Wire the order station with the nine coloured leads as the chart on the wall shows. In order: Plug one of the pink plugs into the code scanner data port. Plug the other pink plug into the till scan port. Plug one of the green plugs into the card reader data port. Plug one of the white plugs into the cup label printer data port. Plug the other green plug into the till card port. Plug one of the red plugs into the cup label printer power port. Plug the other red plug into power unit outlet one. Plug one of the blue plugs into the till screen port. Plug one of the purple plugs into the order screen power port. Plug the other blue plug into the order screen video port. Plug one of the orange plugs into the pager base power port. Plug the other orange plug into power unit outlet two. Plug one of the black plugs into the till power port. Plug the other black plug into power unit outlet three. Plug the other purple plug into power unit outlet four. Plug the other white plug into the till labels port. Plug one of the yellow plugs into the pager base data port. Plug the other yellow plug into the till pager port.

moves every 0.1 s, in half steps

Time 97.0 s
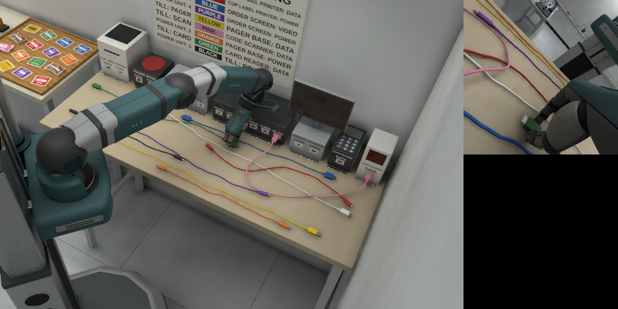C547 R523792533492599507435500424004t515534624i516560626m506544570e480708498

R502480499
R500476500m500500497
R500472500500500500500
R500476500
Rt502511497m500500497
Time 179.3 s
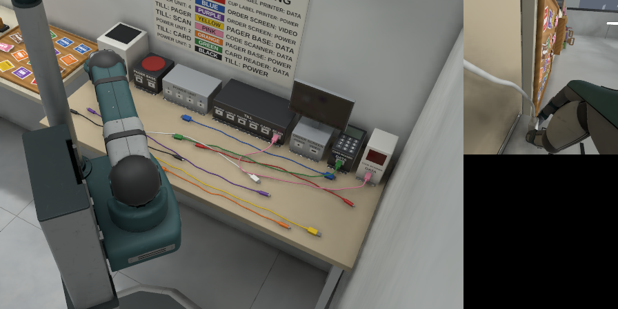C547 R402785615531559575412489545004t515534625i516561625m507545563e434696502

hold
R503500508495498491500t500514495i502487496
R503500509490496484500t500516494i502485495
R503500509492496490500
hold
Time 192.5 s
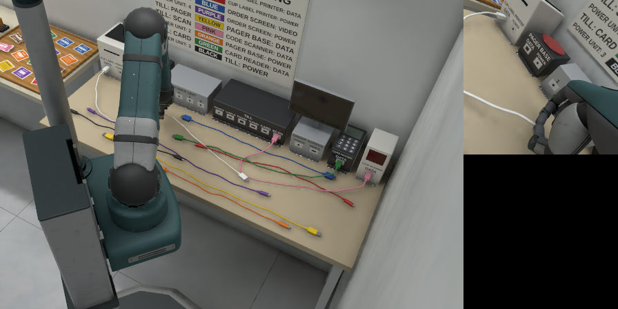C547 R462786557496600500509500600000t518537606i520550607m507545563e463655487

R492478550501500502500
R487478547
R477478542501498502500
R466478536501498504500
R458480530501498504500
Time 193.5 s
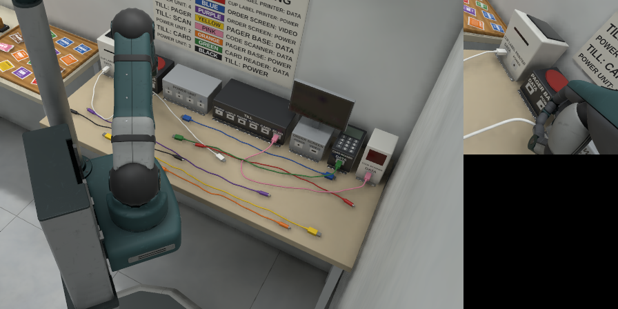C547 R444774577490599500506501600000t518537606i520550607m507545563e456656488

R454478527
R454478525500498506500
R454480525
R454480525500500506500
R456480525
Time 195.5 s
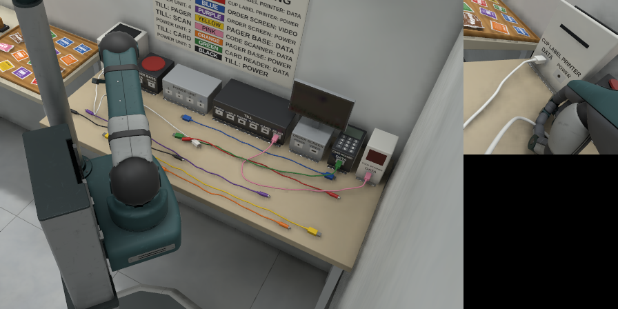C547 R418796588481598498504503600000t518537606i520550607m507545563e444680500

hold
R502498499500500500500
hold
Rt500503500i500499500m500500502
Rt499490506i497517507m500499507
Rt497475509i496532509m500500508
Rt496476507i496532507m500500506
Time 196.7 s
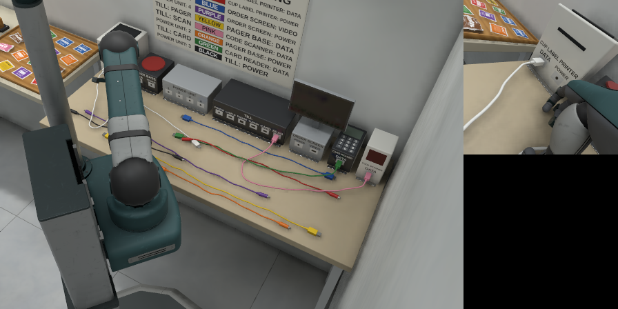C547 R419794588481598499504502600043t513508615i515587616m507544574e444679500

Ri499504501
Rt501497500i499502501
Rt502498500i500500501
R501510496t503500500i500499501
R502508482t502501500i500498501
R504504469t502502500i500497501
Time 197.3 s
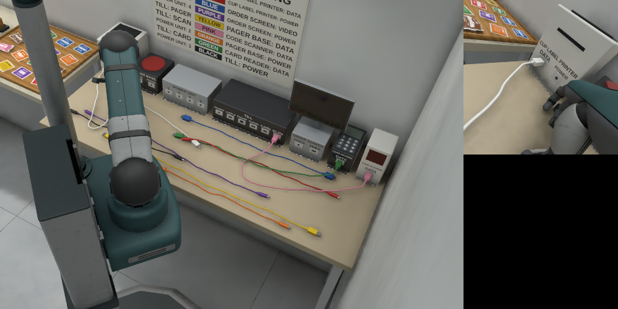C547 R419794587481598500504501600047t515505615i515590616m507544574e444678500

R507496459t500503500i499495501
R506486457t500503500i500494500
R505474462t499503500
R506466464
R506464468
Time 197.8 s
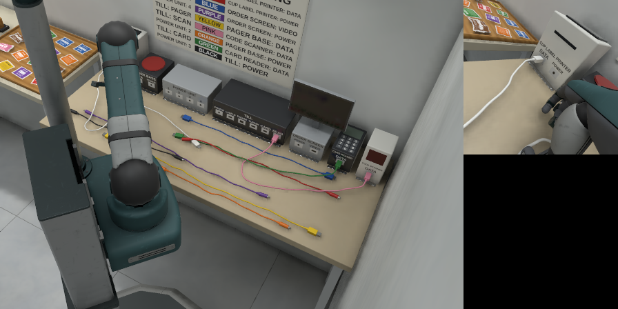C547 R420790578481598499504502600040t515509615i515584617m507544574e445669495

R504464471
R505466473
R504468477
R503480486
hold
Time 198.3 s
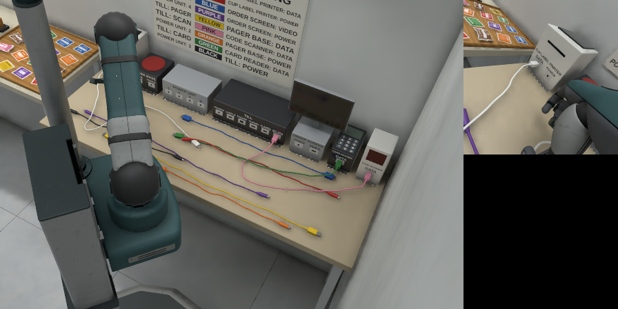C547 R422781571481598499504502600040t515510615i515584617m507544574e446660490

hold
hold
R507490489
R517480477500502500500
R528470466500504500500
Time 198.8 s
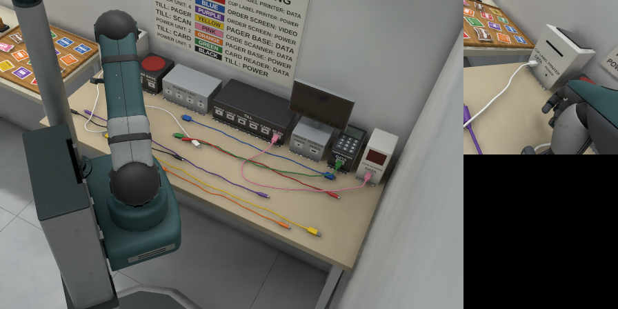C547 R424779568481598499505502600040t515510615i515584617m507544574e447657488

R532466459500504500500
R532466459500504500500
R528474465498504501500
R518486479
hold
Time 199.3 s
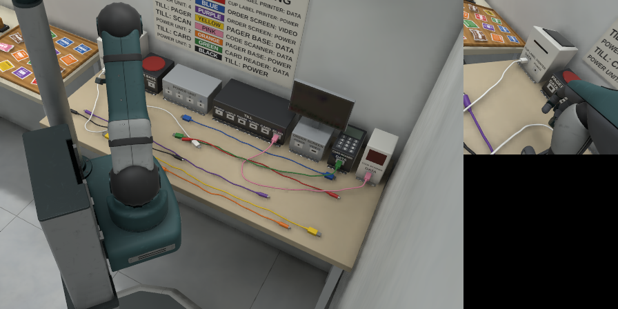C547 R431772559481598499508502600040t515510615i515584617m507544574e451648480

R500498500500500500500
R500500500
hold
R500500500 B500500499
B500500494
B500500485
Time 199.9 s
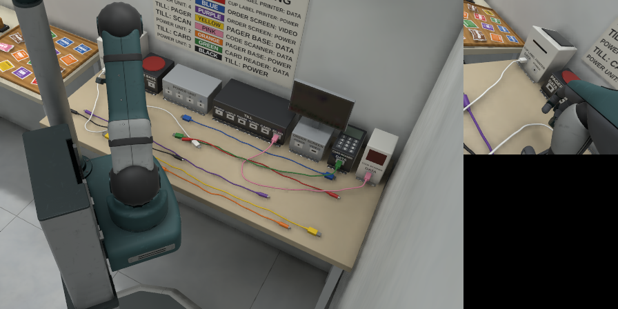C547 R432772559481598499509502600040t515510615i515584617m507544574e451648480

B500500474
R502500499 B500500463
B500500453
R502500499 B500500445
B500500438
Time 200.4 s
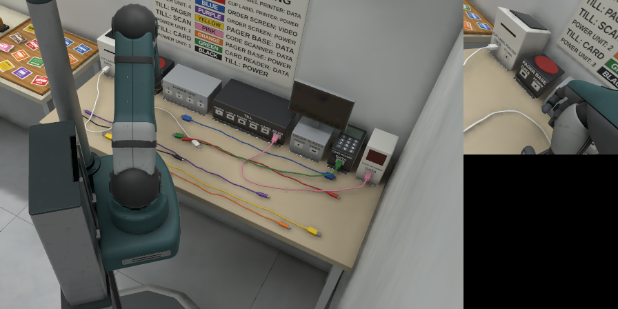C547 R453772560481598502524502597040t515510615i515584617m507544574e461648479

B500500431
B500500426
R502500499 B500500422
B500500421
B500500420
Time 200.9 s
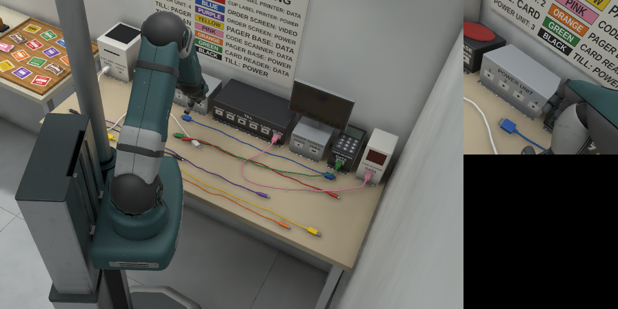C547 R488772554482598507547502588040t515510615i515584617m507544574e477648473

B500500421
B500500423
B500500428
B500500433
B500500440
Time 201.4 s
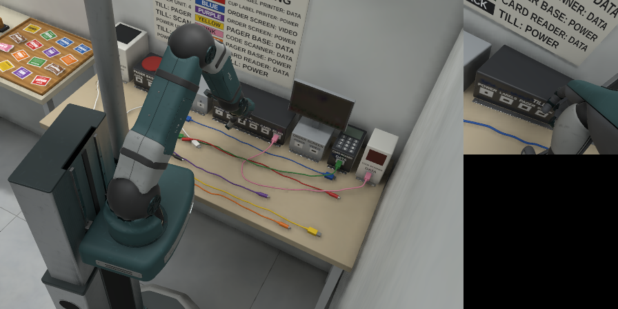C547 R525772537485598512570502571040t515510615i515584617m507544574e492648462

B500500447
B500500457
R498498501 B500500467
B500500477
R498500501 B500500487
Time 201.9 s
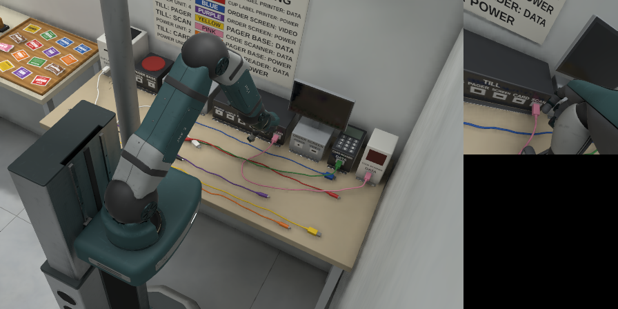C547 R544772522487598514581502559040t515510615i515584617m507544574e498648455

B498500496
B492500500
B484500501
B475500501
B466500501
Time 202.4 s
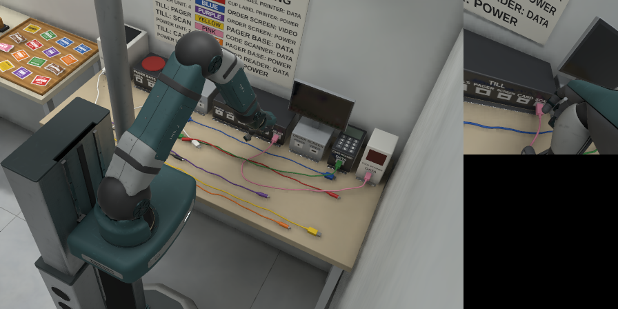C547 R542772523487598514582502558040t515510615i515584617m507544574e492648458

B458500501
B451500501
B445500500
B440500500
B436500500
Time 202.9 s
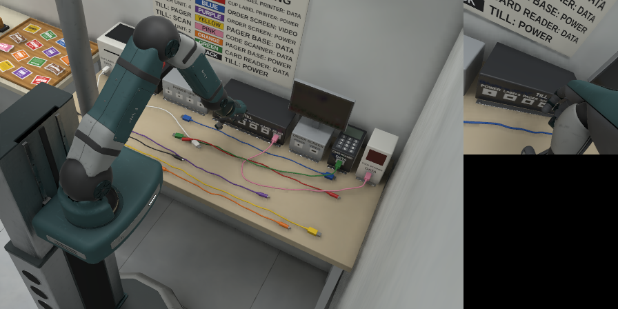C547 R516772536487598514582502558040t515510615i515584617m507544574e468648470

B432500501
B430500500
B429500500
B430500500
B431500501
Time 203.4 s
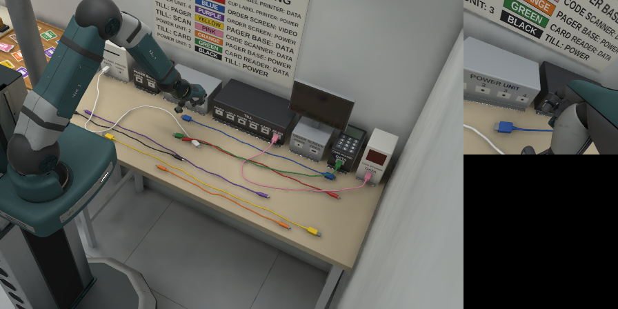C547 R482772554487598514582502558040t515510615i515584617m507544574e435648488

B434500501
B437500500
B442500500
B447500500
B454500500
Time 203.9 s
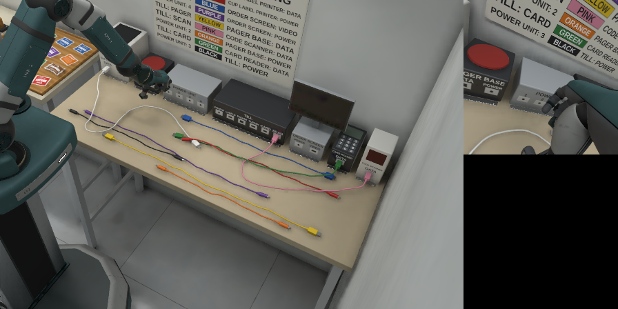C547 R453772569487598514581502558040t515510615i515584617m507544574e406648503

B461500500
B470500501
B478500500
B486500500
B494500499
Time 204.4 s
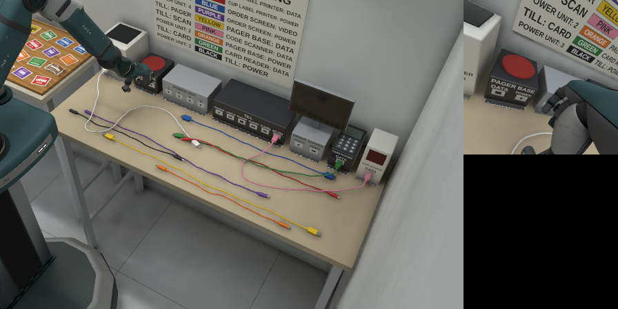C547 R439772576487598514581502558040t515510615i515584617m507544574e392648510

R500500500 B499500493
B501500486
B501500486
hold
hold
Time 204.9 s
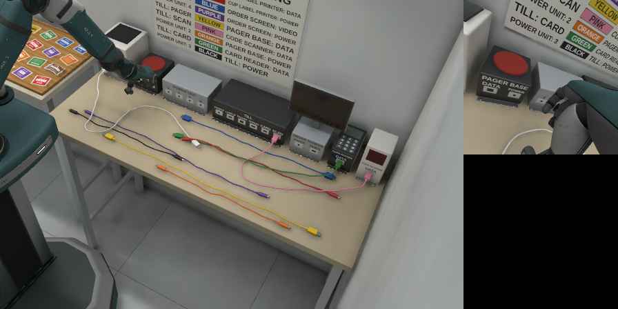C547 R442772573487598515583502555040t515510615i515584617m507544574e393648508

hold
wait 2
Rt501498502i500503502
Rt503492506i500509506
Rt501486508i500516507
Rt499482506i501517505
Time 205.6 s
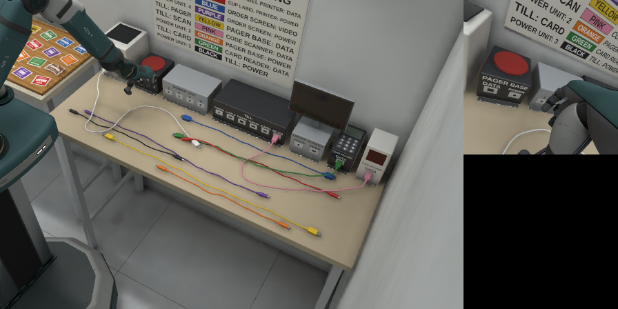C547 R442772573487598515583502556052t517502621i515594622m507544574e393648508

hold
Rt501493500i501505500
Rt500497499
hold
Rt499507501i500496501
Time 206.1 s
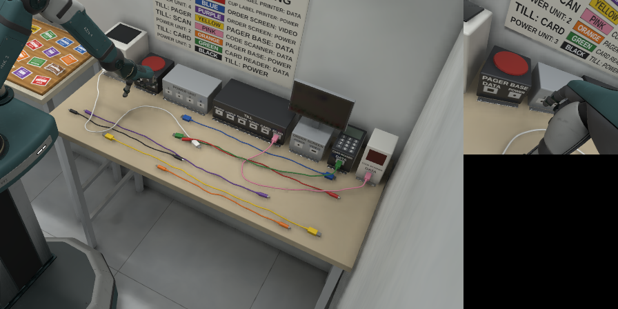C547 R442772573487598515583502556071t516489623i516606624m507544574e393648508

R511500490498494494500t499517501i499489501
R523502477493488486500i500487501
R540508462488480479500t500513500i500490500
R552516449484476474500t500513500i500490500
R565520438480470467500t500515500i500488500
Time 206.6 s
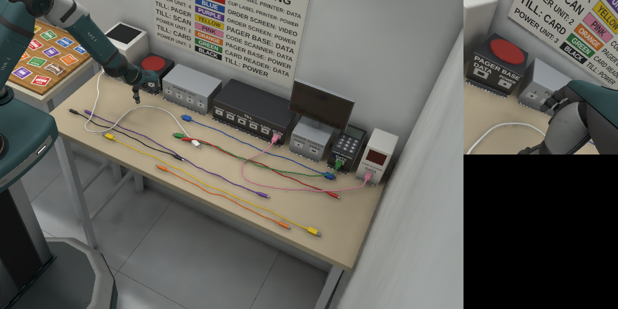C547 R450774565500600506575496566044t515508624i515590625m507544574e397649506

R575524426475466460500t500515500i500488500
R580526422472466457500t500511500i500489500
R578528423471466460500t500508500i500488500
R572526429469470462500t500498500i500498500
R562522437471474468500t501504499i501493499m500500498
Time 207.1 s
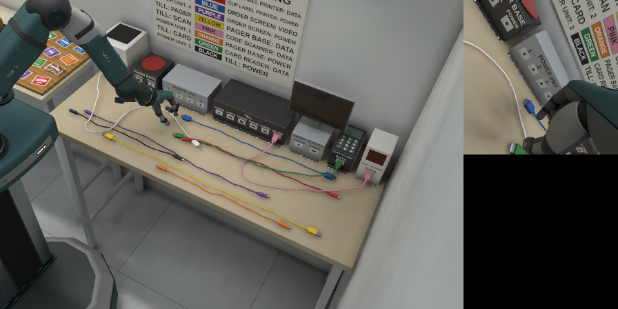C547 R472781546537592486548494587020t515524624i515573626m507544574e407655502

R548524451476480475500t500499500i500497500m499500500
R534526464482486481500t500507499i500491499m500500499
R518518481490492489500t499501500i499498500m500500501
R505506492t500504499i500496499
Rt500499500i500501500
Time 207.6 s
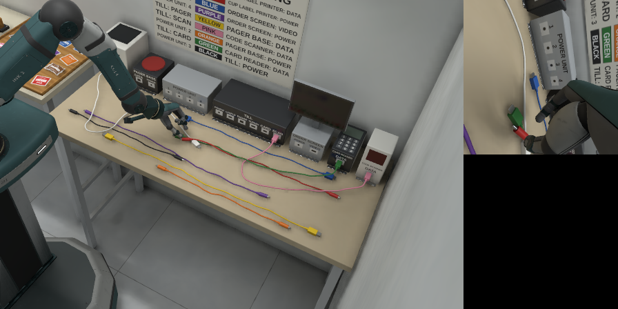C547 R480785538552583479537500593014t515526624i515567625m506544574e413660501

Rt500503500i500496500m500500499
Rt501507499i501492499m500500497
R494508506502502506500t501511498i501488497
R486520516504506511500t500496501i500504501m500500501
R488526513505506509500
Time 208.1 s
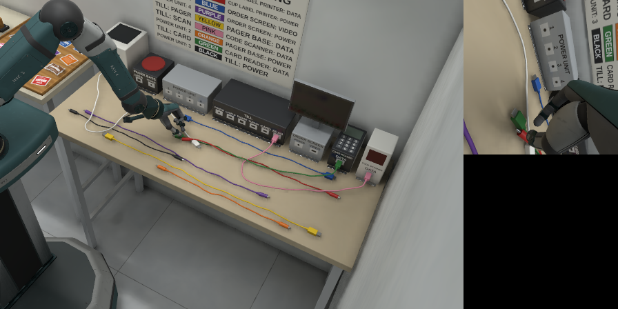C547 R478787539548585480539500592002t516534623i516559623m507544572e413661502

R492526507
R496524501501500502500i499504500
R498520501t500499500
hold
R500504500
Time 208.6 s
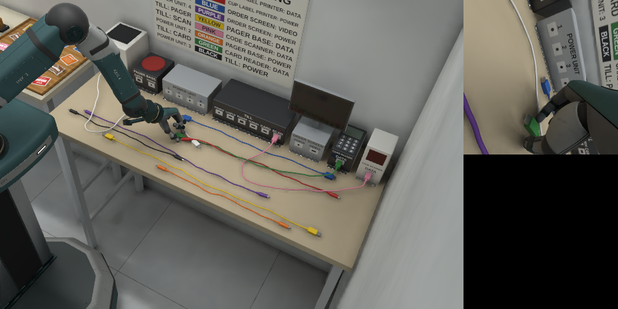C547 R477792540546586480540500592016t514525624i515568625m507544574e415664503

hold
hold
Rt501505500i500496500
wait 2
Rt501505500i501495500
Rt501505500
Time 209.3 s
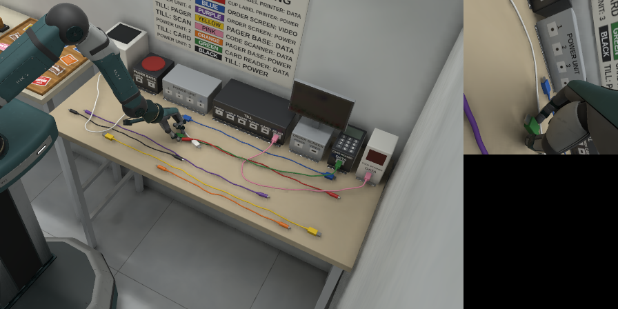C547 R477792540546586480540500592010t514529624i515565625m507544574e415664503

Ri501495500
Rt501505500i501494500
Rt501500500i501494500
Rt500502499i500496499
Rt501504499i501494498m500500498
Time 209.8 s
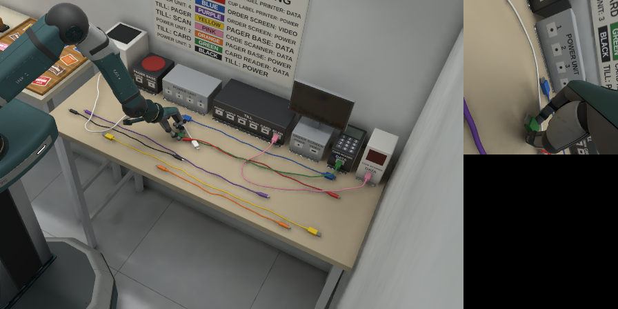C547 R477792540546586480540499592006t515532625i515562626m507544574e415664503

R499500496i501495498m500500497
R499488496t500506499i501494498
R504482492500502500500m500500497
R511482477500506500500m500500497
R517488464500508500500
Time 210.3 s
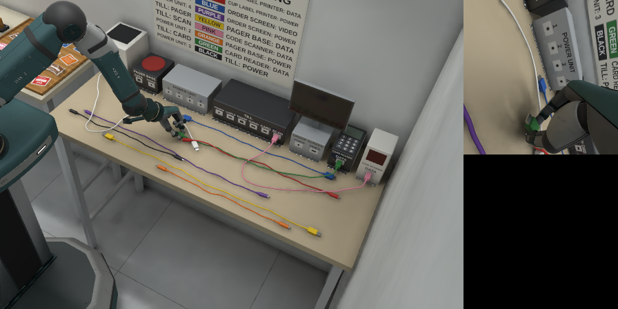C547 R478789538546587479542500591005t515533625i515561625m507544570e414662502

R518494462500508500500
R518500462500508500500
R518504462500508500500
R516510467500508500500
R508514482
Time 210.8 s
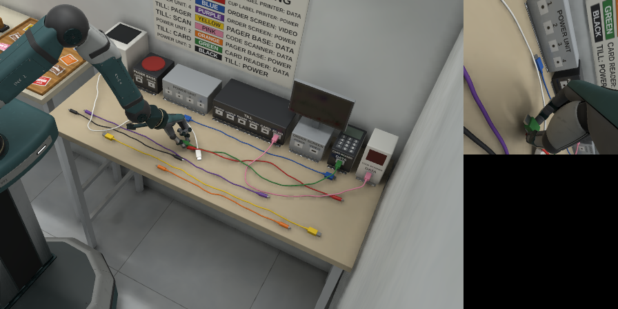C547 R483790528544587476548500588005t514533625i515561625m507544569e417662497

R502514493
R501512497
R501508497502506506500
R504502499511520517500
R506498500518532525500
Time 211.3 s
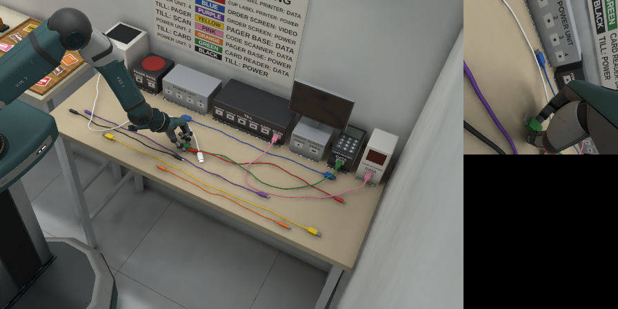C547 R483792527537590476554500584005t514533625i516561625m507544569e418663497

R508498499520536527500
R506498498520538525500t503505498
R505500496521538522500
R505500496522540520500
R505500496523540517500
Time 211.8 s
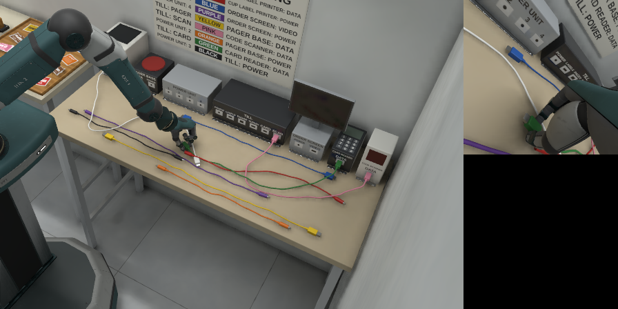C547 R483792527511598486578500563005t515533624i516561625m507544569e418663495

R504500494524540515500
R502500495526540512500
R502500493525540510500t500505499
R502500493526540508500
R500500494528540507500
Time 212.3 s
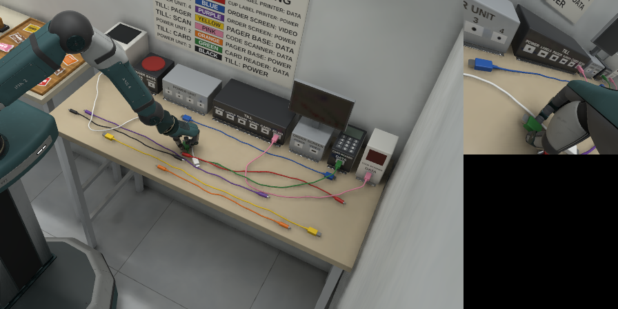C547 R484792527498600508596500530005t515533624i516561625m507544569e419663493

R499502492529538504500
R499502492530538502500
R497502492532538501500
R496504495534536500500
R496504495533534497500
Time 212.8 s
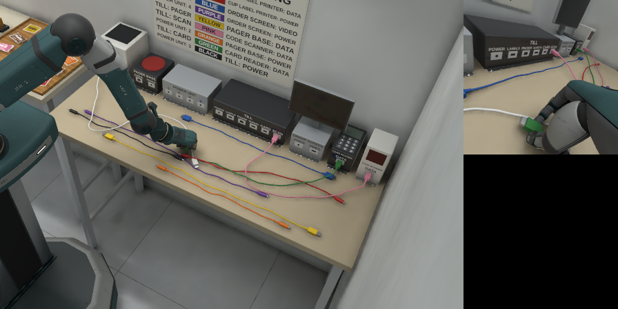C547 R484792527503593537600500494005t514533624i516561625m507544569e421664492

R495506493536532493500
R498506494537530491500
R499508498538528488500
R502508499540524486500
R502510499541522485500
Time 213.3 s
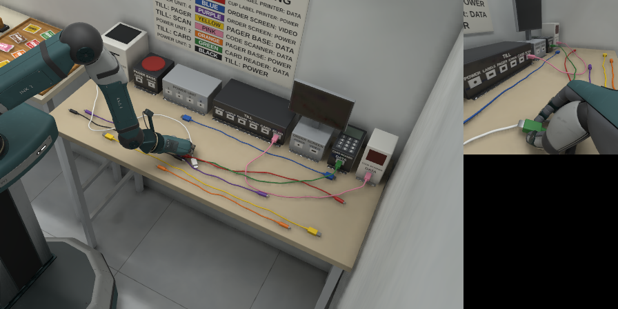C547 R484792527523574563594500466005t515533624i516561625m507544569e425671493

R503510501543520482500
R503510501543516478500
R503510501542512476500
R501510502536508481500
R498508501520504491500
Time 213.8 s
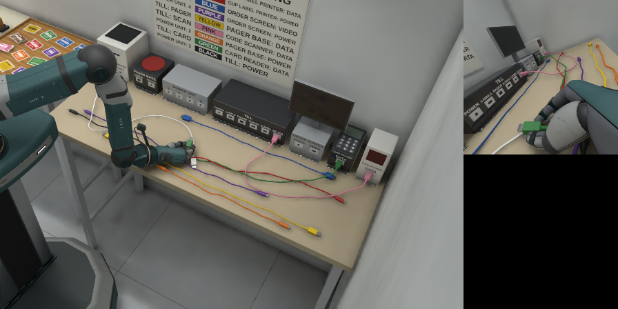C547 R485793528545537581588500452005t514533624i516561625m506544568e431688496

hold
R500504500
hold
hold
Rt501509498i501491498
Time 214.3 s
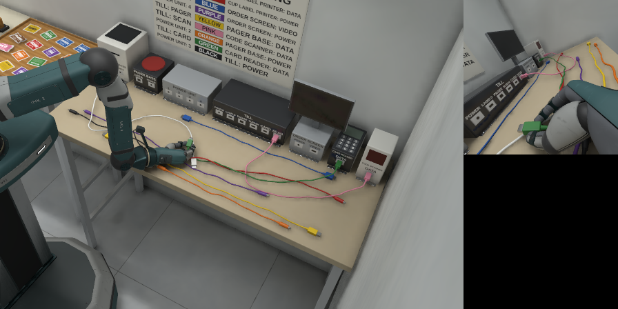C547 R485793528546534582587500452005t514533624i516561625m506544568e431690496

Rt502513496i502487496m500500498
R499500503m500500497
R499494503
R498486501i502487496m500500497
R500480500
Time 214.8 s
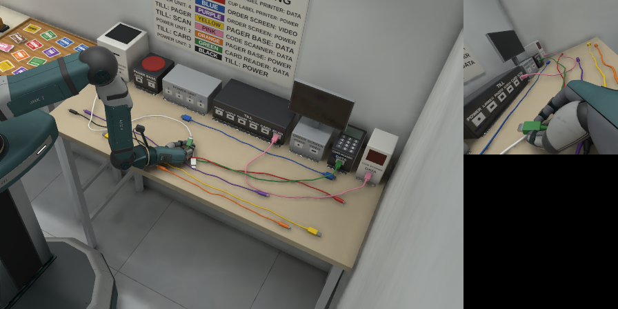C547 R485791528545534582587500452004t514534624i516561626m506544565e430688496

R500474500t501509498i501490497m500501498
R500474500t501506499i501494498
R500482500m500500501
hold
Rm500500502
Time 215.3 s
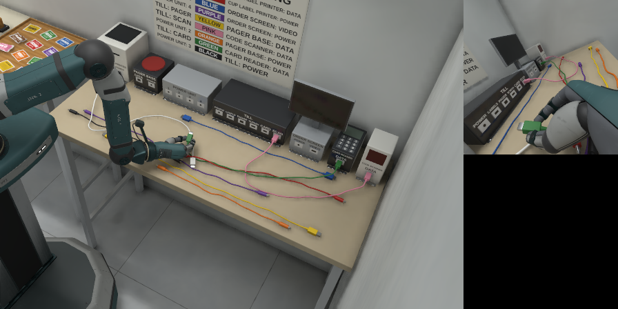C547 R485786528546534582587500452005t514533625i516561625m506544564e429683495

hold
hold
R500500500
hold
hold
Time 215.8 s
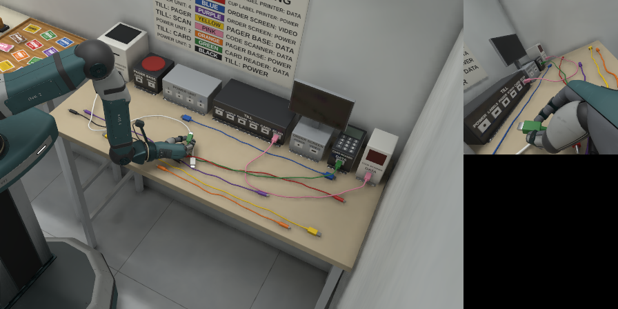C547 R485786528545534582588500452005t515533625i516561625m507545565e429683495

R503492490498502501500
R511482477492504503500
R524478460487506505500
R536482440484510508500
R560486431479510512500
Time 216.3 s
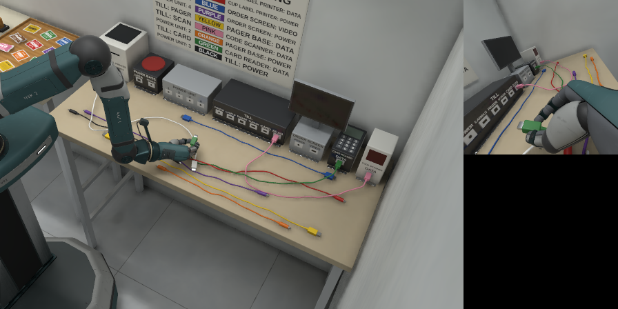C547 R490783520548543577585499448005t515533625i516561625m507545565e428676489

R585486429475510513500
R601484434475508513500t501509497i501492498
R607484438476506515500t500510497i501491498m500500499
R602484442476504515500t500511497i501490498
R594486447478502514500t500511497i502488497m500500498
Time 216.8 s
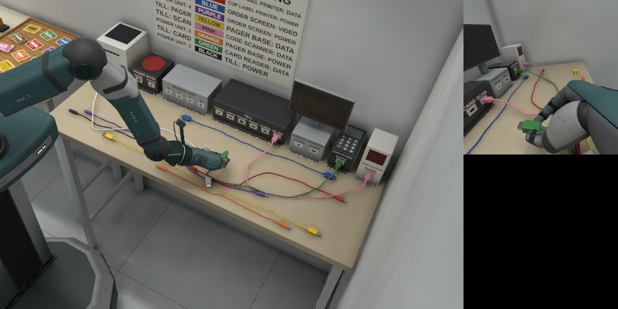C547 R516780503545564562582498443004t516534624i515561626m507545565e429671478

R579488454483500512500t500513496i502487496
R565492462487500511500
R541494472492500507500
R516496486
R502498495t500510497i502490497m500501499
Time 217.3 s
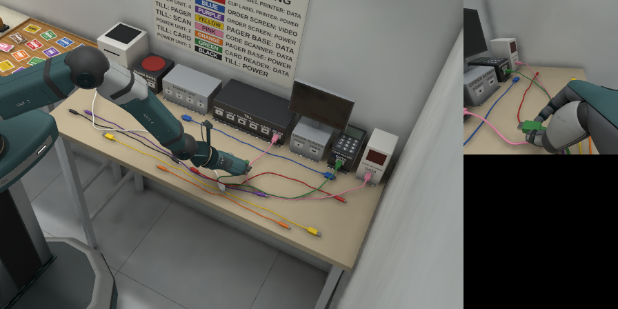C547 R530779495539574555582499443004t515534625i515561626m507545563e430673474

Rt499507498i501494498
Rm500500501
Rt499507498m500499502
Rm500499503
R499502498
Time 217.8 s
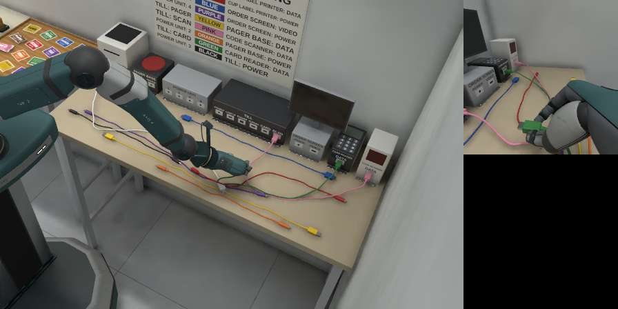C547 R530779495539574555582499443005t515534625i515561626m507544564e430673474

hold
hold
hold
hold
B498500500
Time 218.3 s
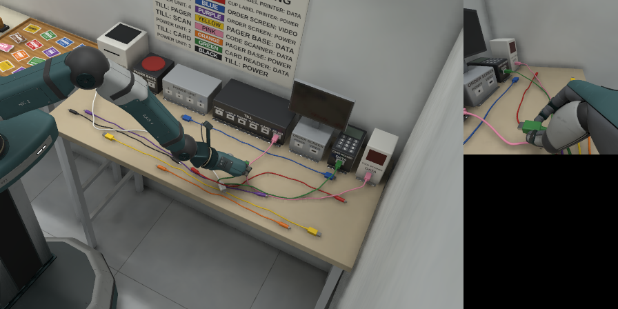C547 R530779494540574555582499443004t515534625i515561626m507544566e430673473

B491500500
B484500500
B485500500
hold
hold
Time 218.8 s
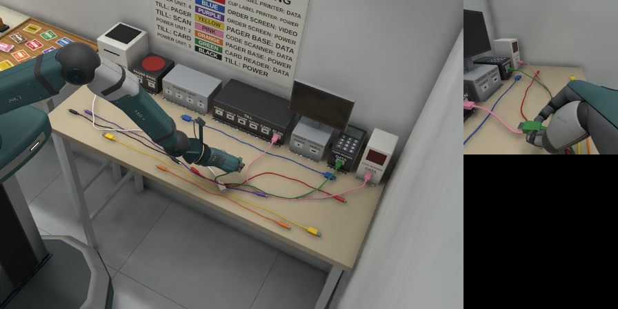C547 R524778497540573555582498443004t515534625i515561626m507544566e426673476

hold
hold
hold
hold
hold
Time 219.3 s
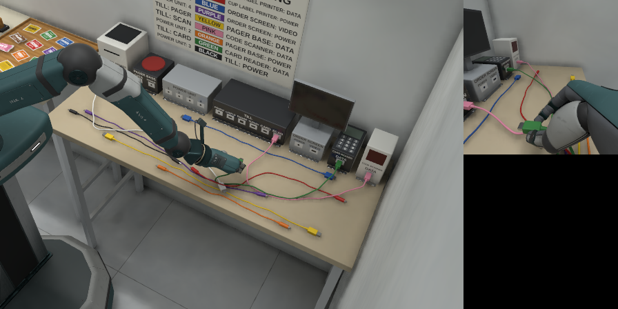C547 R525779497539574555582499443004t515534625i515561626m507544566e426673476

hold
R504492511502500499500
R511486526504498499500
R524494549506498500500
R533508569508496499500
